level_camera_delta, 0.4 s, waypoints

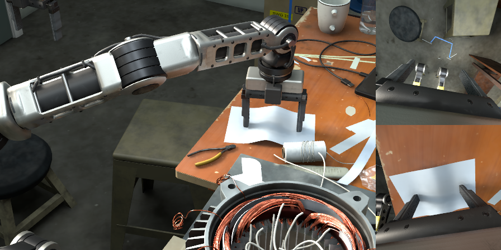R 148 787 1050, 0 100 0, 98 0 -19, 99. L -383 697 1326, 0 100 0, 87 0 -49, 110. Camera 1540, -2 60 80, 100 4 0

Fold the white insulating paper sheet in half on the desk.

R500495499500500501511 L501500500500500500500
